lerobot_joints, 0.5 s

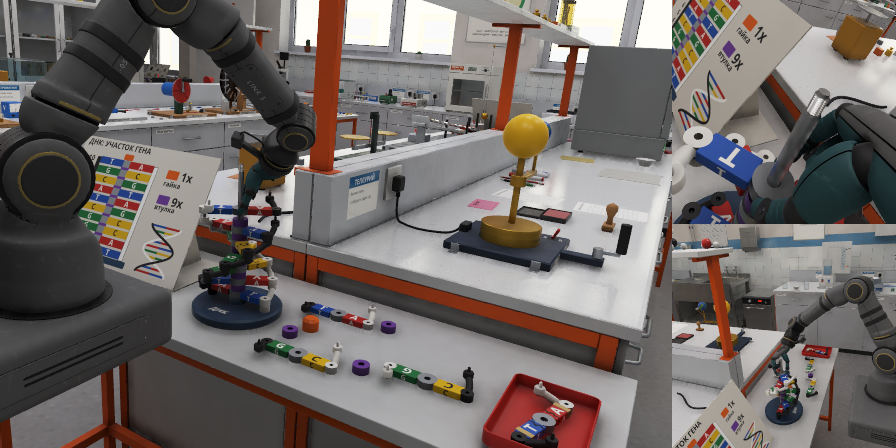R joints 22 25 9 107 51 54 -78, 470 35 212, -25 32 -91, 78 62 0, 17, tips 12 19 104, 13 59 105, 5 38 54. Torso joints 573. Base. Camera -341 -646 487, 83 49 -27, 52 -85 7
{"j1.pos": 22.4, "j2.pos": 24.7, "j3.pos": 8.9, "j4.pos": 106.9, "j5.pos": 51.0, "j6.pos": 54.1, "j7.pos": -78.0, "grip.pos": 21, "thumb_x.pos": 12.0, "thumb_y.pos": 19.0, "thumb_z.pos": 104.2, "index_x.pos": 13.1, "index_y.pos": 59.2, "index_z.pos": 105.2, "middle_x.pos": 5.4, "middle_y.pos": 37.7, "middle_z.pos": 54.2, "t1.pos": 573.2, "forward.pos": 0.0, "left.pos": 0.0, "turn_left.pos": 0.0}

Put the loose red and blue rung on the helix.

{"j1.pos": 22.1, "j2.pos": 25.5, "j3.pos": 8.9, "j4.pos": 107.3, "j5.pos": 51.2, "j6.pos": 52.4, "j7.pos": -78.0, "grip.pos": 23, "thumb_x.pos": 12.0, "thumb_y.pos": 17.9, "thumb_z.pos": 104.1, "index_x.pos": 13.0, "index_y.pos": 60.2, "index_z.pos": 105.2, "middle_x.pos": 5.4, "middle_y.pos": 37.6, "middle_z.pos": 53.4, "t1.pos": 573.2, "forward.pos": 0.0, "left.pos": 0.0, "turn_left.pos": 0.0}
